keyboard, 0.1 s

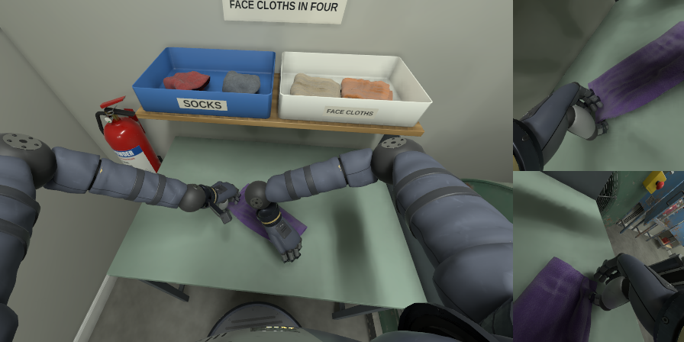R 91 656 225, 0 100 0, 72 0 -69, 28, tips 15 25 124, 21 68 125, 4 69 125, -13 69 122, -27 71 109. L -92 660 365, 3 100 3, -59 4 -81, 30, tips 15 -24 124, 21 -69 126, 4 -69 125, -12 -70 121, -28 -72 109. Base. Head -6 52. Camera 1488, 0 78 62, 100 0 0

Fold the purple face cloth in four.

R> r7 x1 L> a1 r7 s1 x1
